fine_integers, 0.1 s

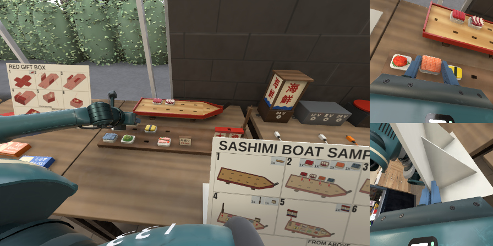R 337 -363 907, -46 77 -44, 83 21 -51, 3. L 483 418 834, 70 18 -69, 26 -97 0, 51. Base. Head 20 40. Camera 110 29 1219, 73 26 -64, 34 -94 0
33691,-36302,90677,-14841,-13942,-2652,275,48263,41827,83370,-27771,-3620,-11886,5068,0,0,0,3460,6905

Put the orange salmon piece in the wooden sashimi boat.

33671,-36297,90744,-14767,-13889,-2669,45,49104,41319,86767,-27768,-3620,-11890,4045,-6,-2,-1,3450,6902
